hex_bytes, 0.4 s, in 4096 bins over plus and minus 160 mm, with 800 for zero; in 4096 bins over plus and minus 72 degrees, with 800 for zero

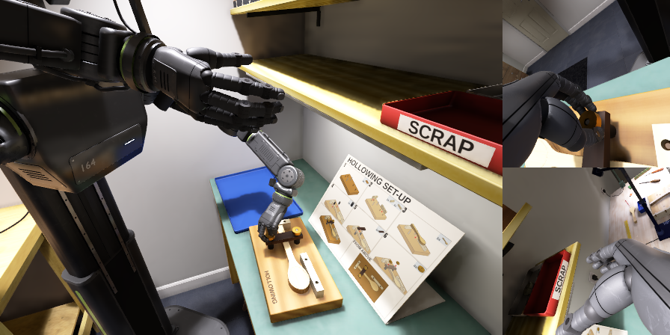R 3 57 311, 92 16 35, 29 30 -91, 81, tips 13 -10 103, 18 89 104, 3 90 105, -11 90 102, -24 88 86. L 8 604 616, 0 100 -2, 75 1 67, 21, tips 15 -23 104, 20 -55 106, 6 -58 106, -8 -35 48, -18 -35 43. Base. Camera 703, -4 49 87, 100 8 0

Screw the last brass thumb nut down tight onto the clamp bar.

800800800800800800000800800800800800800800800800800800800800800800800800800800800800EE07FE80F80A800800800800800800800800800800800800800800800
